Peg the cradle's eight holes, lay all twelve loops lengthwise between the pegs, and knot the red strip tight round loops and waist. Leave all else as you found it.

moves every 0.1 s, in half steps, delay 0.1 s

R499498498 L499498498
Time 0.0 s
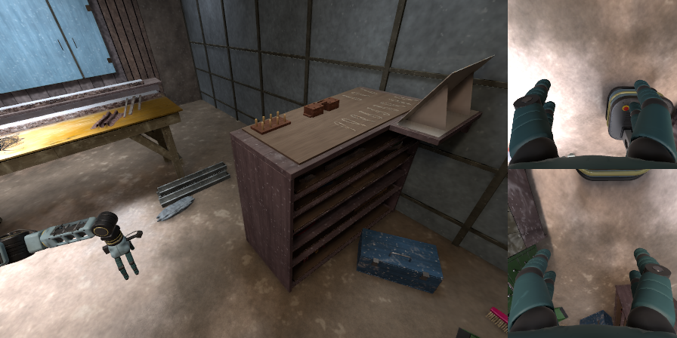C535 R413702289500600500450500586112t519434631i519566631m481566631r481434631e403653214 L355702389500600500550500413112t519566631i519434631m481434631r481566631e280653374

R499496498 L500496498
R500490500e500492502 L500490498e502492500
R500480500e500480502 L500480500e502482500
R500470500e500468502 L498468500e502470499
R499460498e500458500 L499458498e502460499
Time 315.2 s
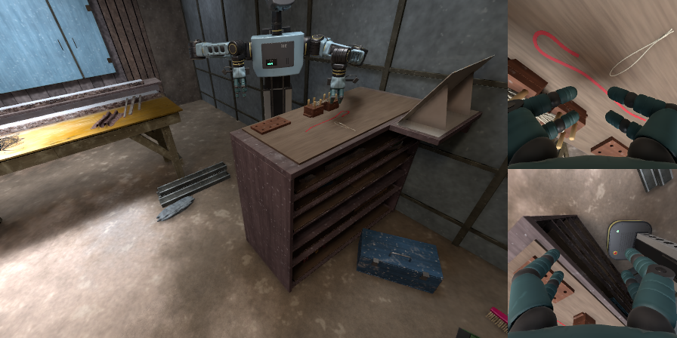C535 R475596571500600500504500600090t518447631i519553631m481553631r481447631e415545619 L594609533499600501472501404034t519525610i519475610m481475610r481525610e636568596

L518530426496586500500
L518530426497586498500
L518530426497584498500
L518530431497580498500
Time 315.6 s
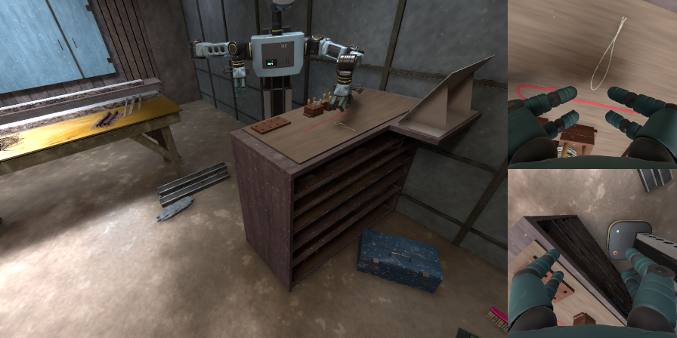C535 R475596571500600500504500600090t518447631i519553631m481553631r481447631e415545619 L597615520500600501428500430034t519525610i519475610m481475610r481525610e628567590

L514520452498556499500
hold
hold
hold
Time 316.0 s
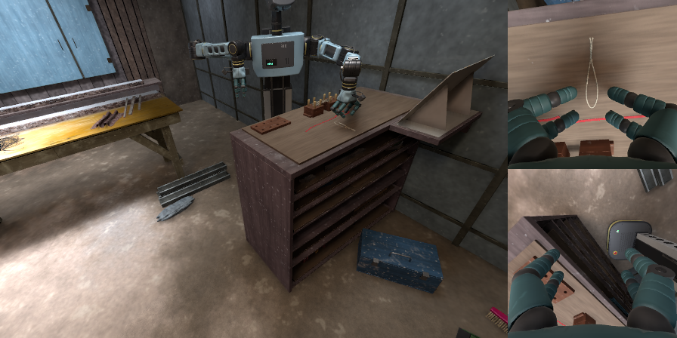C535 R475596571500600500504500600090t518447631i519553631m481553631r481447631e415545619 L599618512500600501410501455034t519525610i519475610m481475610r481525610e619566585

L502500504497500501500
hold
hold
hold
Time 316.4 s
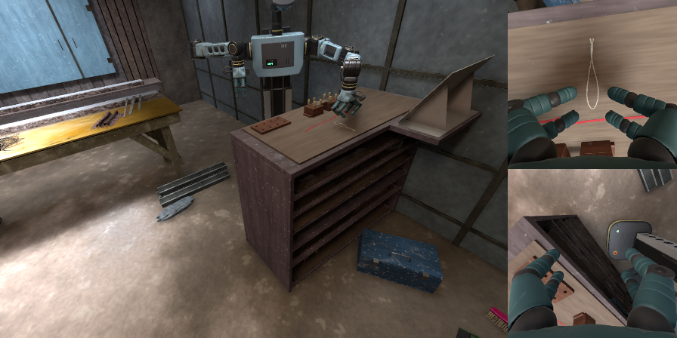C535 R475596571500600500504500600090t518447631i519553631m481553631r481447631e415545619 L599618512500600500410500456034t519525610i519475610m481475610r481525610e620566586

L502518497
L504538490500498500500
L506554487
L505554489500496500500
L503552495
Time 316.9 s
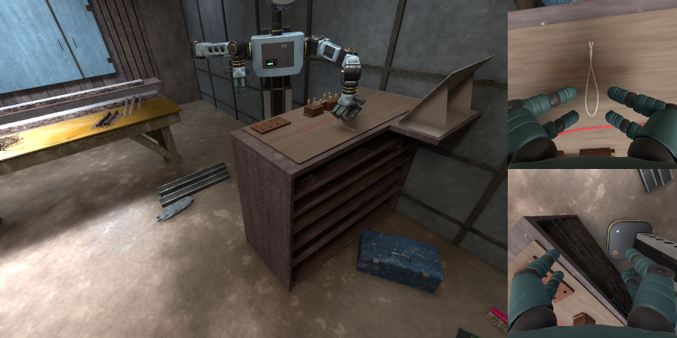C535 R475596571500600500504500600090t518447631i519553631m481553631r481447631e415545619 L600623510500600500411500455034t519525610i519475610m481475610r481525610e617568585

L502544501t500496500i500505500m500505500r500495500
L501530503498500499500
Lt500496500
Lt500495500i500505500m500505500r500495500
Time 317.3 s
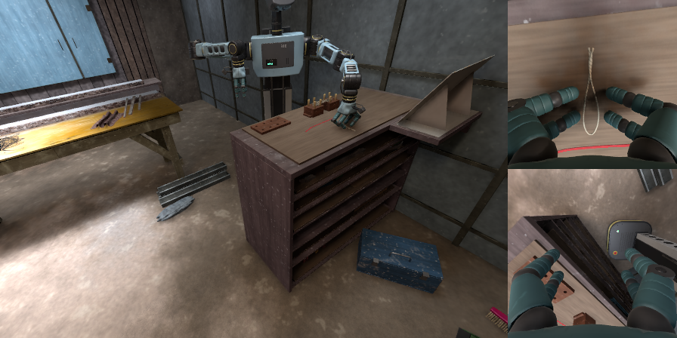C535 R475596571500600500504500600090t518447631i519553631m481553631r481447631e415545619 L600632509500600500411500454028t519522609i519478609m481478609r481522609e614570584

Lt500495500i500505500m500505500r500495500
Lt500495500i500505500m500505500r500495500
Lt500495500i500505500m500505500r500495500
Lt500495500i500505500m500505500r500495500
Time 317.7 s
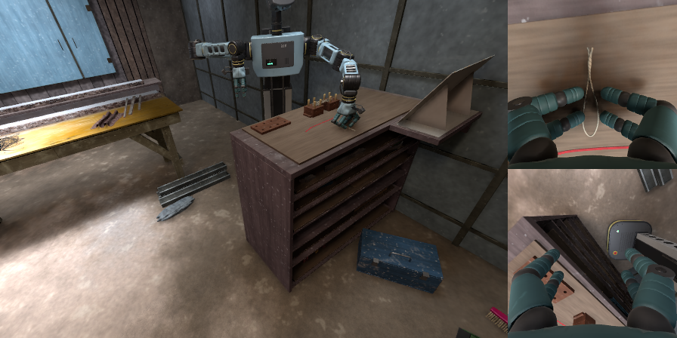C535 R475596571500600500504500600090t518447631i519553631m481553631r481447631e415545619 L600632509500600500411500454017t519516609i519483609m481483609r481517609e614571584

Lt500495500i500505500m500505500r500495500
Lt500495500i500505500m500505500r500495500
Lt500495500i500505500m500505500r500495500
Lt500495501i500504501m500504501r500496501
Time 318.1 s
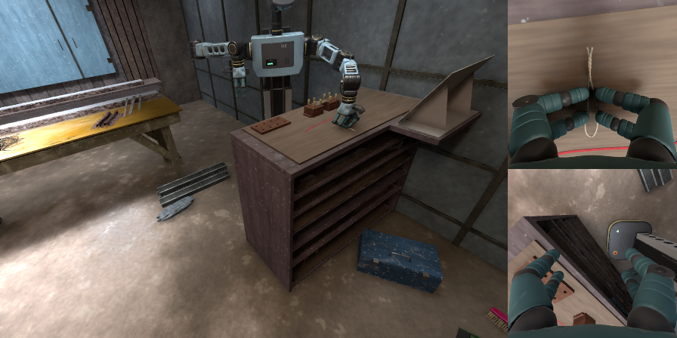C535 R475596571500600500504500600090t518447631i519553631m481553631r481447631e415545619 L600632509500600500411500454005t519510609i519489609m481489609r481511609e614571584

Lt500496501i500504501m500504501r500496501
Lt500495501i500504501m500504501r500496501
Lt500495500i500505500m500505500r500495500
Lt500495500i500505500m500505500r500495500
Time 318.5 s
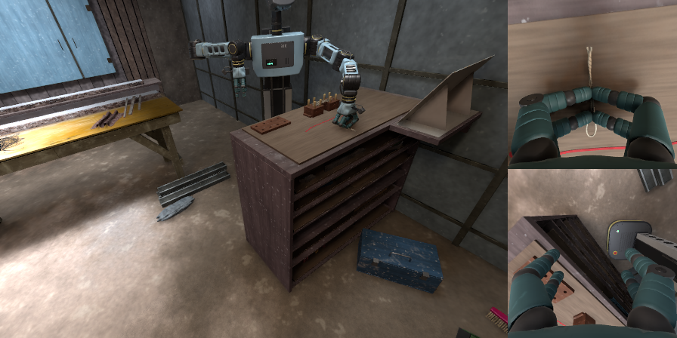C535 R475596571500600500504500600090t518447631i519553631m481553631r481447631e415545619 L600632509500600500411500454000t519505610i519493610m481493609r481507609e614571584

Lt500496499i500506499m500506499r500494499
Li500507498
Lt500498498i500505498m500504498r500496498
Lt500492493i500510491m500510491r500490491
Lt500487488i500517483m500517483r500483483
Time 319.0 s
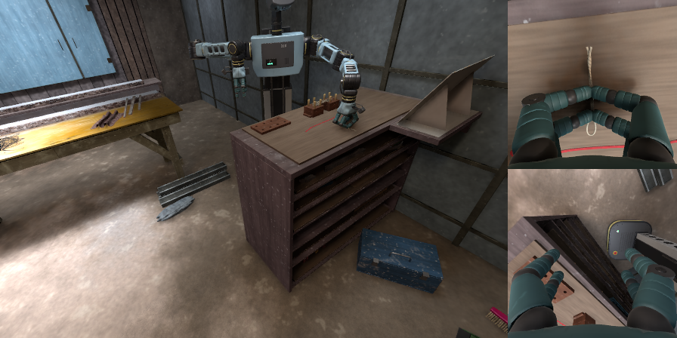C535 R475596571500600500504500600090t518447631i519553631m481553631r481447631e416545619 L600631509500600500411500454000t519504611i519493611m481494611r481506611e614570584

Lt500484484i500522476m500521476r500478476
Li500521478m500521478r500479478
hold
Lt500485486
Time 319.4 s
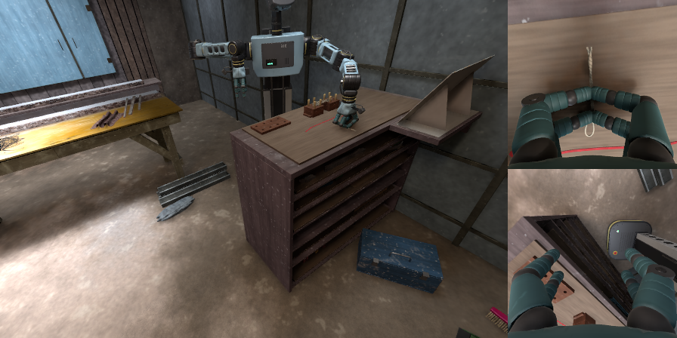C535 R475596571500600500504500600090t518447631i519553631m481553631r481447631e416545619 L600632509500600500411500454000t519503610i519494610m481495610r481505610e614571584

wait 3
L501496503
L501466506
L498434511500496500500
L494418525500476500500
L492426540500452500500
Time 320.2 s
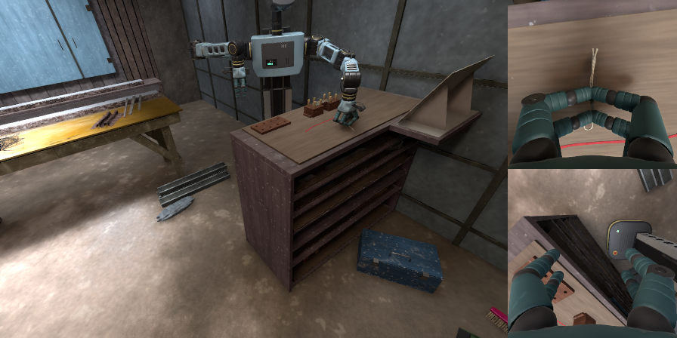C535 R475596571500600500504500600090t518447631i519553631m481553631r481447631e415545619 L600627509500600500411500454000t519503610i519494610m481495610r481505610e616569585

L489442552500430500500
L486452560500418500500
L485456564502414501500
L486458567502412501500
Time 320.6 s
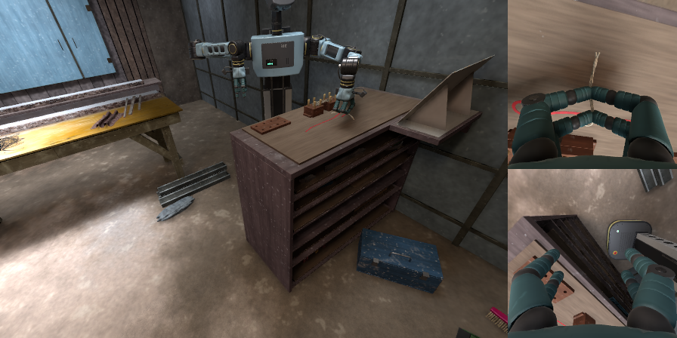C535 R475596571500600500504500600090t518447631i519553631m481553631r481447631e415545619 L598616517501600499433500426000t519503610i519494610m481495610r481505610e625567589

L483458568502412501500
L482460569502412501500
L482464569502412501500
L483470572502414501500
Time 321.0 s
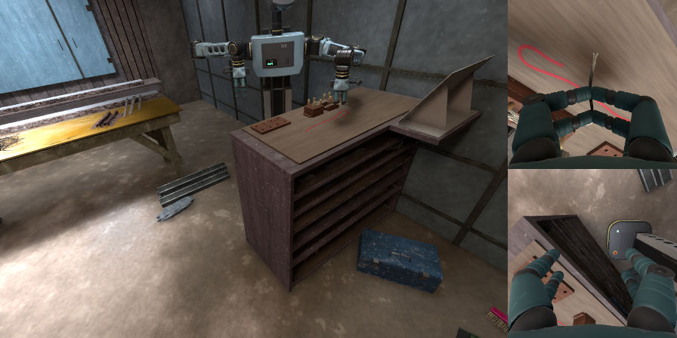C535 R475596571500600500504500600090t518447631i519553631m481553631r481447631e415545619 L595609528501600499479499402000t519503610i519494610m481495610r481505610e633567594

L480478580502426501500
L477486592502438501500
L474496604503450502500
L473506613503456502500
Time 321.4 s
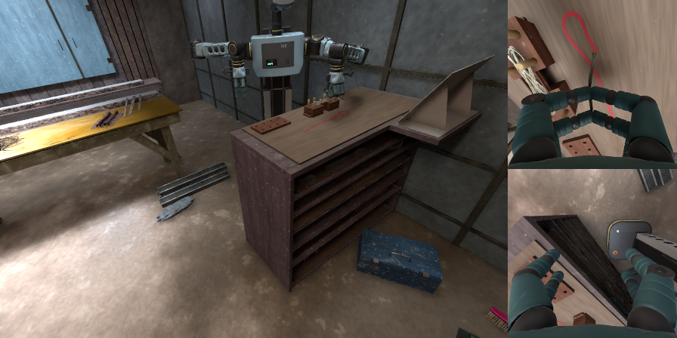C535 R475596571500600500504500600090t518447631i519553631m481553631r481447631e415545619 L592604541501600499525498403000t519503610i519494610m481495610r481505610e639567599

L471512617503460502500
L473514611503464499500
L481510578503474499500
L490506541
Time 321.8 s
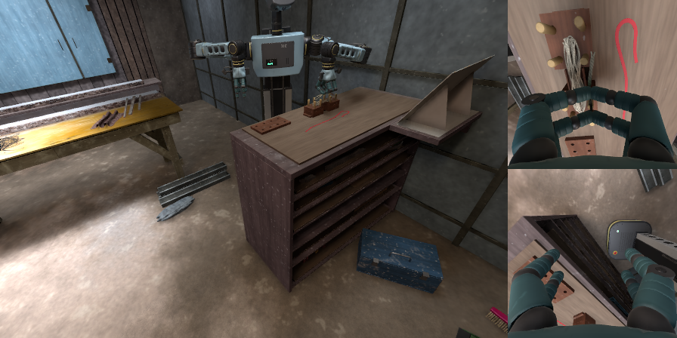C535 R475596571500600500504500600090t518447631i519553631m481553631r481447631e415545619 L587606560500600499548499412000t519503610i519494610m481495610r481505610e646568607

hold
hold
L499500502
hold
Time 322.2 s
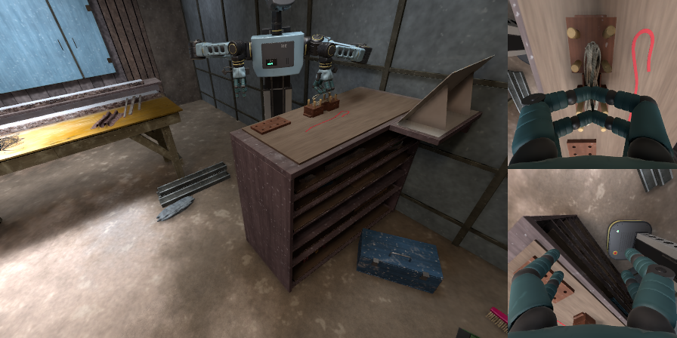C535 R475596571500600500504500600090t518447631i519553631m481553631r481447631e416545619 L586607565501600500553499415000t519503610i519494610m481495610r481505610e647568608

hold
hold
hold
hold
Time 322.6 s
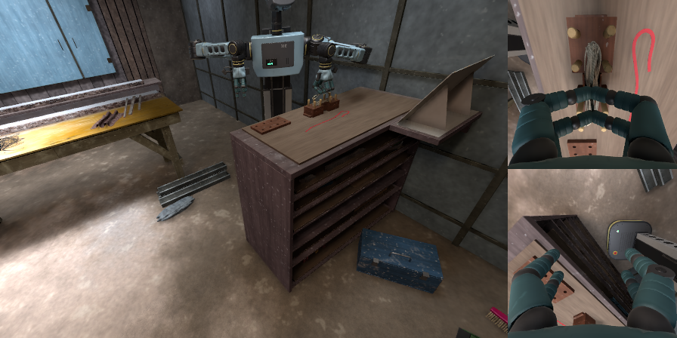C535 R475596571500600500504500600090t518447631i519553631m481553631r481447631e416545619 L586607565500600500553500415000t519503610i519494610m481495610r481505610e647568608

L501518503e506500506
L502536504e506504509
L504550505
L505550503t500486486i500520479m500520479r500480479
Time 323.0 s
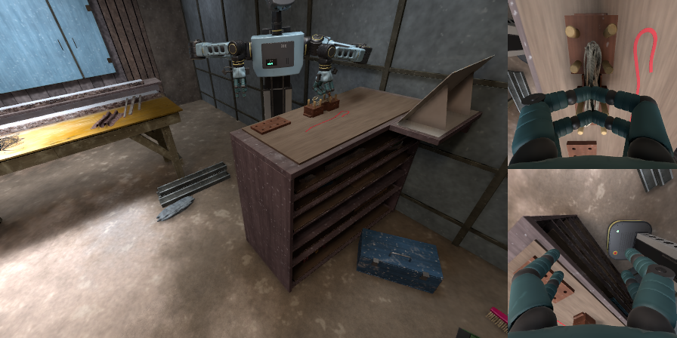C535 R475596571500600500504500600090t518447631i519553631m481553631r481447631e416545619 L586609565500600500553500415000t519503610i519494610m481495610r481505610e647568609

L503534502t500493491i500513486m500512486r500488486
Lt500509498i500496496m500495496r500505496
Lt500520500i500483500m500481500r500519500
Li500481502m500479502r500521502
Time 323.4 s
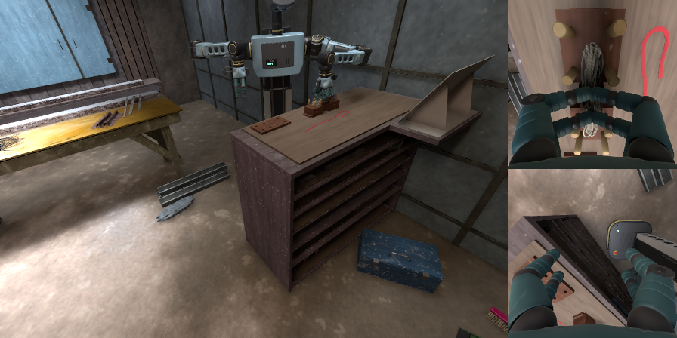C535 R475596571500600500504500600090t518447631i519553631m481553631r481447631e416545619 L587616565501600500553500415000t519505608i519494608m481494608r481506608e648570610

Lt500514501m500484502r500516502
Lt500506501r500507501
hold
hold
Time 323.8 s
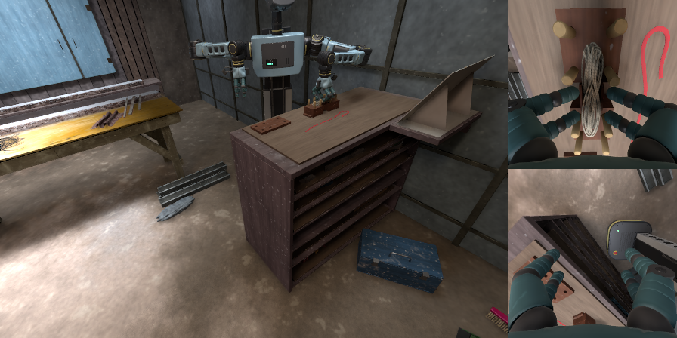C535 R475596571500600500504500600090t518447631i519553631m481553631r481447631e416545619 L586616566500600500553500415032t519525609i519476610m481475610r481525610e648570610

hold
L501494503
L501470503
L500446500500504500500t500495499i500504499m500505499r500496499
L505440489500520500500t500491499r500491499
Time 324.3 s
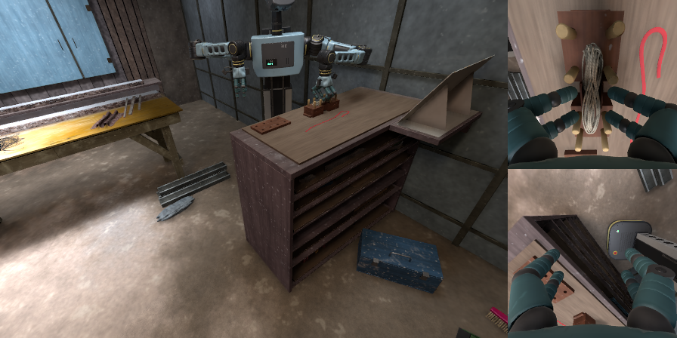C535 R475596571500600500504500600090t518447631i519553631m481553631r481447631e416545619 L587614566500600500553500415034t519525610i519475610m481475609r481525610e648570610

L512448477500538500500t500495499i500504499r500494499
L518458468500550500500t500495500i500505500m500505500r500495500
L518464468500552500500i500505500m500505500r500497500
L511476479500538500500t500499500i500501500m500501500r500499500
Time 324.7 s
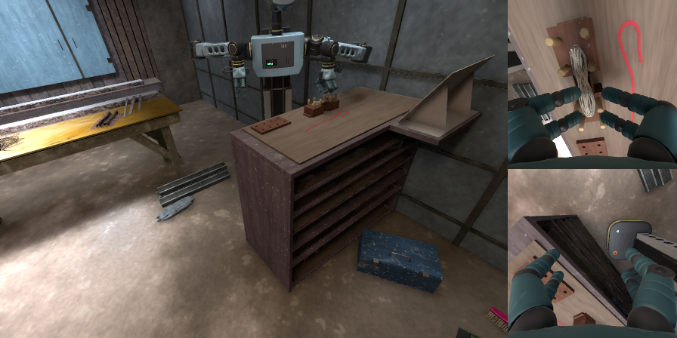C535 R475596571500600500504500600090t518447631i519553631m481553631r481447631e416545619 L589605561500600500533500406021t519517609i519480609m481481609r481518609e647567608

Lt500497498i500504498m500504498r500495497
L501496498t500499500i500502500m500502500r500499500
hold
Lt500501501
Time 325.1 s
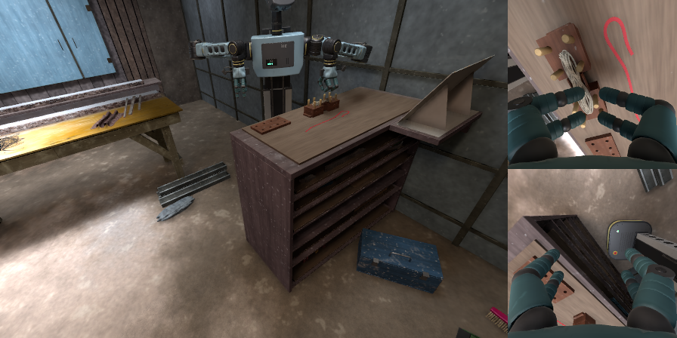C535 R475596571500600500504500600090t518447631i519553631m481553631r481447631e416545619 L590602559500600500521500402015t519515609i519484609m481484608r481515609e646566607

hold
B501498507
B504496519
B507493533
B510490545
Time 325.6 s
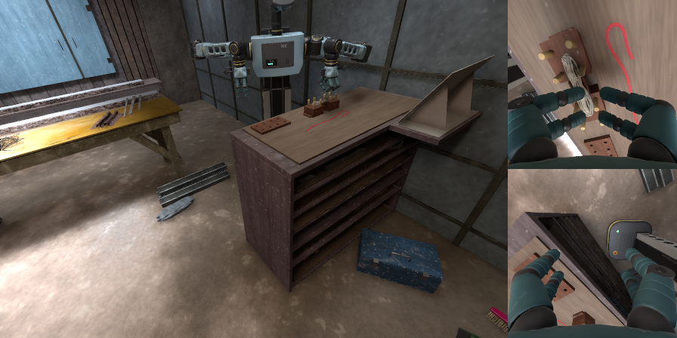C535 R478596568500600500501500600090t518447631i519553631m481553631r481447631e416545616 L592602560500600500525500403016t519516609i519484609m481484609r481516609e647566609

B512487556
B514485566
B516484572
B517483576
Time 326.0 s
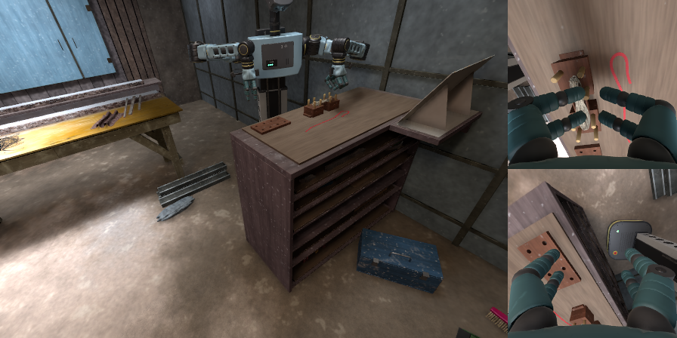C535 R490596555500600500484500599090t518447631i519553631m481553631r481447631e420545593 L604602566500600500541500409016t519516609i519484609m481484609r481516609e649566622

B517483578
B516483577
B516484573
B515485567
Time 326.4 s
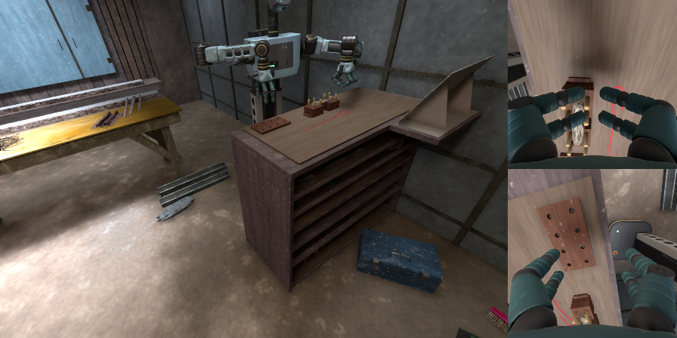C535 R509596541500600500462500593090t518447631i519553631m481553631r481447631e433545563 L618602578500600500560500420016t519516609i519484609m481484609r481516609e650566642

B513487558
B510489547
B507492535
B504495522
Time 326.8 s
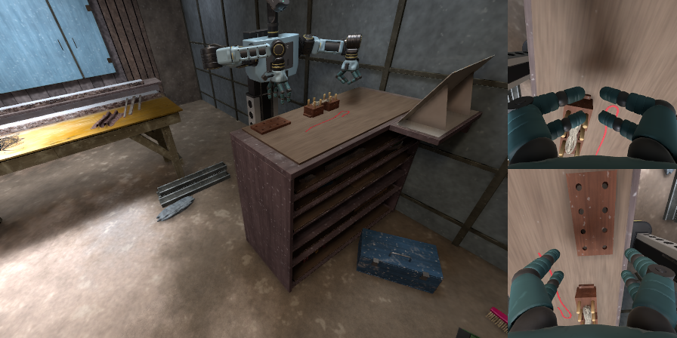C535 R524596533500600500448500585090t518447631i519553631m481553631r481447631e447545542 L626603587500600500572500431016t519516609i519484609m481484609r481516609e647566657

B502498509
hold
hold
hold
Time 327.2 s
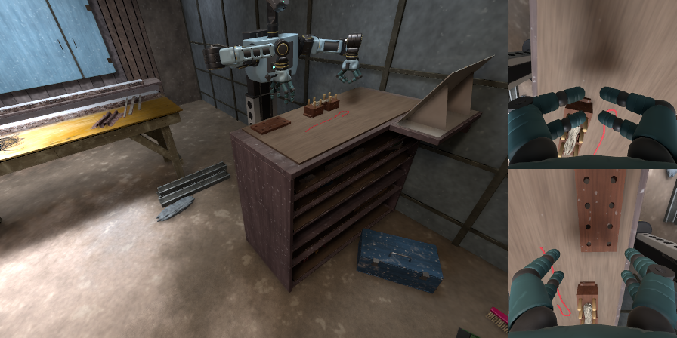C535 R527596533500600500446500584090t518447631i519553631m481553631r481447631e451545537 L627602589500600500574500433016t519516609i519484609m481484609r481516609e646566661

hold
E490500
E465502
E431504
E402506
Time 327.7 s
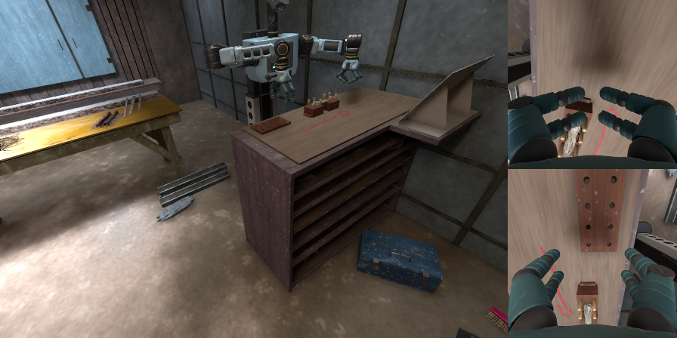C535 R527596533500600500446500584090t518447631i519553631m481553631r481447631e450545537 L627602589500600500574500433016t519516609i519484609m481484609r481516609e646566661

E389506
E397506
E423504
hold
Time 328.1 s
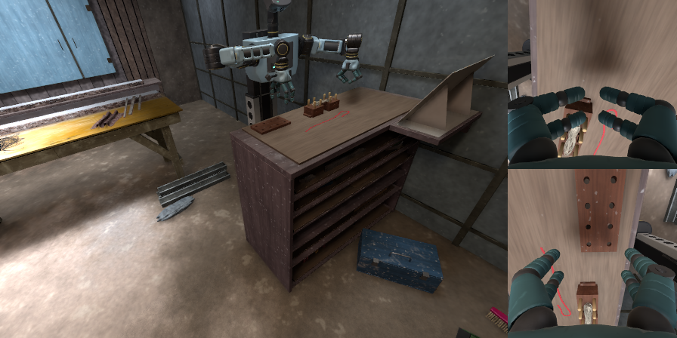C535 R527596533500600500446500584090t518447631i519553631m481553631r481447631e450545537 L627602589500600500574500433016t519516609i519484609m481484609r481516609e646566661

hold
hold
hold
hold
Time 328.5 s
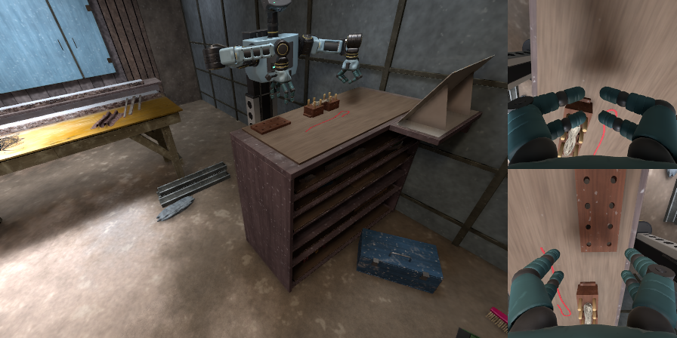C535 R527596533500600500446500584090t518447631i519553631m481553631r481447631e450545537 L627602589500600500574500433016t519516609i519484609m481484609r481516609e646566661

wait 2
L472500466500508500500
L446502428500516500500e491498414
L424504399500522500500e483490382
L420504392498524499500e473480378
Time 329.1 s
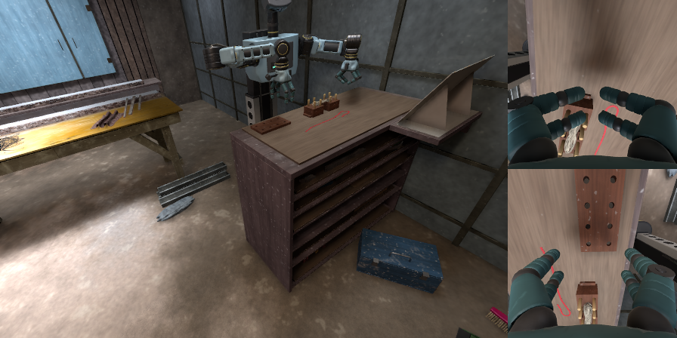C535 R527595533500600500446500584090t518447631i519553631m481553631r481447631e450545537 L623603584500600500571500430016t519516609i519484609m481484609r481516609e645567654

L418504391498524499500e464482382
L419502393498524499500
L420502395497524501500
L420504395497524501500
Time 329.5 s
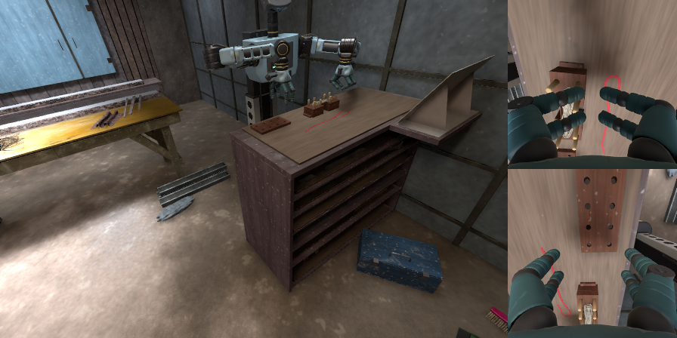C535 R527596533500600500446500584090t518447631i519553631m481553631r481447631e451545537 L610604565500600501561501420016t519516609i519484609m481484609r481516609e639564633

L421504393497524501500
L421506393497524501500
L426514401498522499500
L433528412498518496500
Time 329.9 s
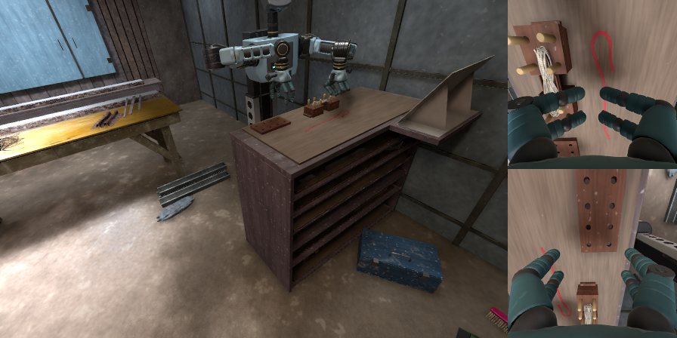C535 R527596533500600500446500584090t518447631i519553631m481553631r481447631e450545537 L596605546500600502548501413016t519516609i519484609m481484609r481516609e626562614

L446550432500512493500
L458570450500506488500
L472586463501502487500
L476588471501500487500
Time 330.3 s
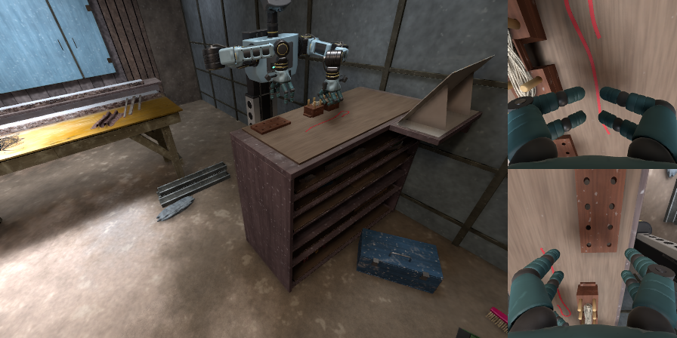C535 R527596532500600500446500584090t518447631i519553631m481553631r481447631e450545537 L586612532503600503541502409016t519516609i519484609m481484609r481516609e610563603

L486564481501500491500
L493532493
hold
hold
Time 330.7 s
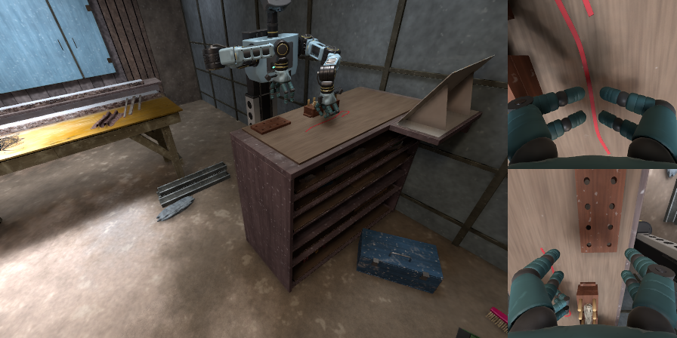C535 R527596532500600500446500584090t518447631i519553631m481553631r481447631e450545537 L583624528509599505541501409016t519516609i519484609m481484609r481516609e601566599

L502500504
L501502503
L501518503499502502500
L499532502498504503500
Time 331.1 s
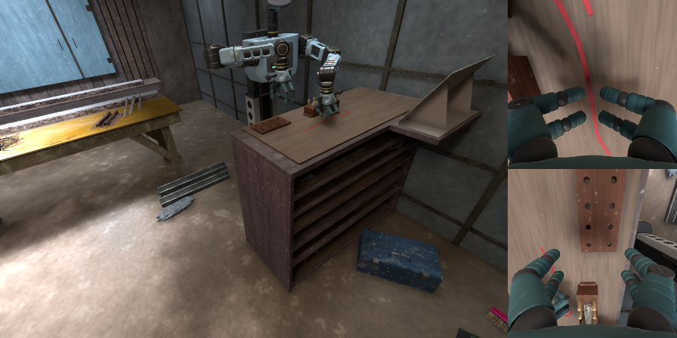C535 R527596533500600500446500584090t518447631i519553631m481553631r481447631e450545537 L583625528509599504541500409016t519516609i519484609m481484609r481516609e601566599

L501540503
L501536503499502502500
L501524503
hold
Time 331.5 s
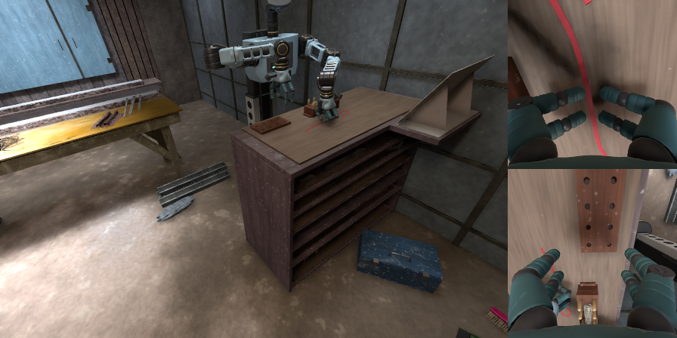C535 R527596532500600500446500584090t518447631i519553631m481553631r481447631e450545537 L583631528508600504539500408016t519516609i519484609m481484609r481516609e601569599

hold
Lt500495500i500505500m500504501r500496501
hold
Lt500495500i500505500m500504501r500496501
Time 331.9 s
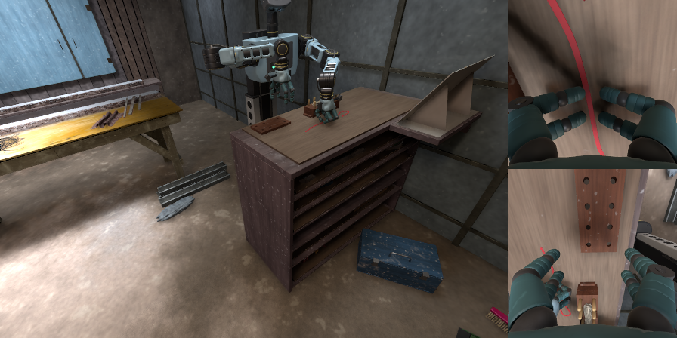C535 R527596533500600500446500584090t518447631i519553631m481553631r481447631e450545537 L583632528508600503539500408014t519515609i519485609m481485608r481515608e600570599

Lt500495500i500505500m500504501r500496501
Lt500495500i500505500m500504501r500496501
Lt500495500i500505500m500504501r500496501
Lt500495500i500505500m500504501r500496501
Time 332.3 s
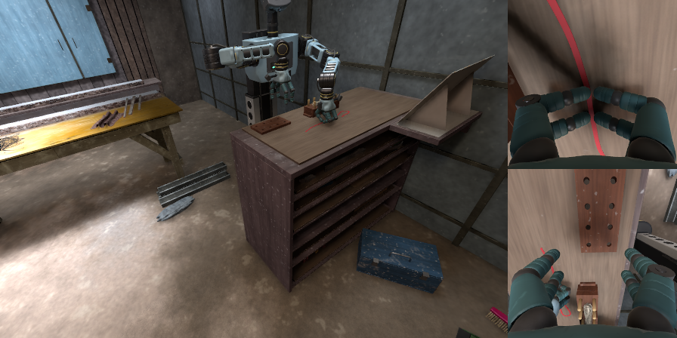C535 R527596533500600500446500584090t518447631i519553631m481553631r481447631e451545537 L583632528508600503539500408001t519508609i519491609m481491608r481509608e600570599

Lt500495500i500505500m500504501r500496501
Lt500494499i500505500m500504501r500496501
Li500506499m500504501r500496501
Lm500505500r500495500
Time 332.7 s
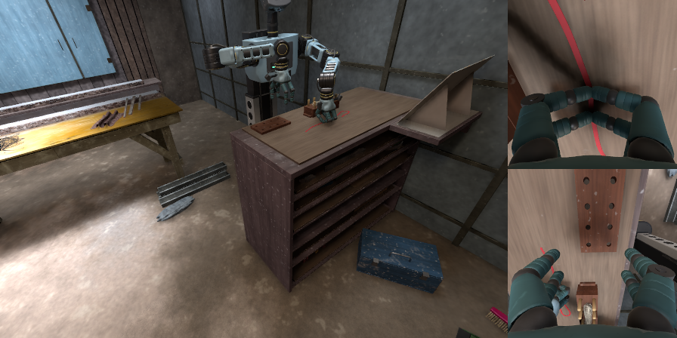C535 R527596533500600500446500584090t518447631i519553631m481553631r481447631e451545537 L583631528508600503539500408000t519504611i519493610m481494609r481506609e600570599

Li500507498r500495500
L502504504t500497497i500505497m500504499r500496499
L502490504t500494494i500508493m500507495r500493495
L502476504t500489490i500515486m500513488r500487488
L507456500499500502500t500485485i500521478m500519480r500481480
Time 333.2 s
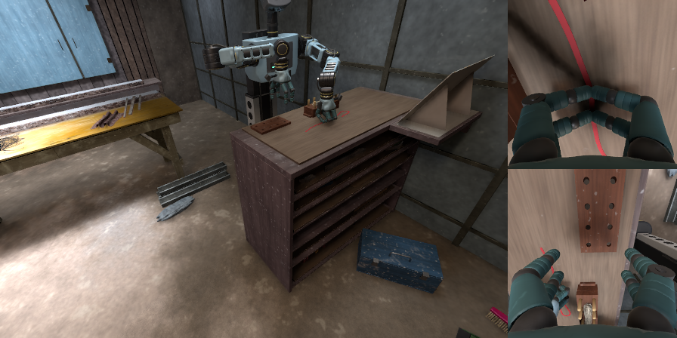C535 R527596533500600500446500584090t518447631i519553631m481553631r481447631e451545537 L583631528508600503539500408000t519504611i519493611m481494610r481506610e600569599

L515442498497500505500t500484485i500521477m500520478r500480478
L529434492495500511500i500521478m500520479r500480479
L536432488494500513500t500485486
L530450491495500511500
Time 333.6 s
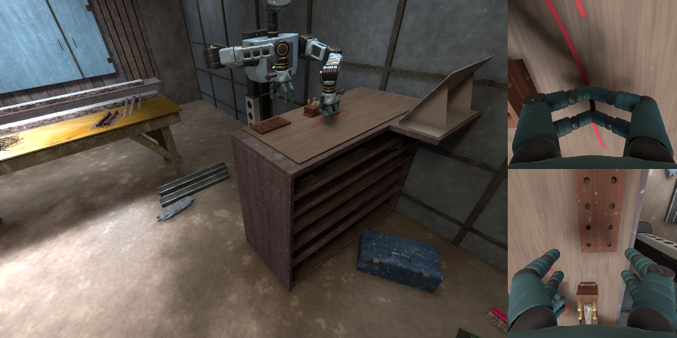C535 R527596533500600500446500584090t518447631i519553631m481553631r481447631e450545537 L585622527505600502539500408000t519503610i519494610m481495609r481505609e603566600

hold
hold
hold
hold
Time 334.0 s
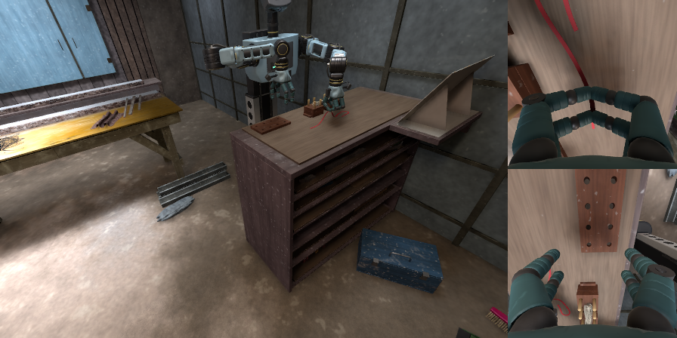C535 R527596532500600500446500584090t518447631i519553631m481553631r481447631e450545537 L588616525500600500539500408000t519503610i519494610m481495609r481505609e605563600

hold
hold
L504500505
L503500507
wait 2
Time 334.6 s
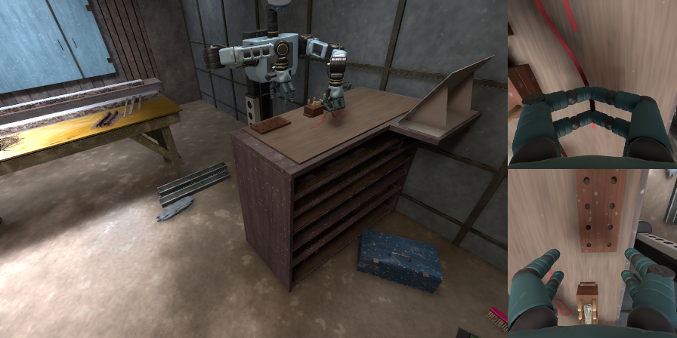C535 R527596532500600500446500584090t518447631i519553631m481553631r481447631e450545537 L589616525500600500539500408000t519503610i519494610m481495609r481505609e606563600

hold
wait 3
L512462508493508496500
L522426510485516493500
L530398512480522490500
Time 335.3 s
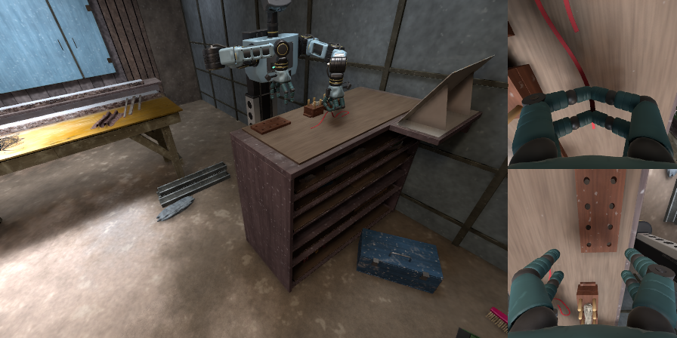C535 R527596532500600500446500584090t518447631i519553631m481553631r481447631e450545537 L589615525501600499538499407000t519503610i519494610m481495609r481505609e607563601

L532392513479524489500
L532392513479524489500
L531392510479524489500
L531392510479524489500
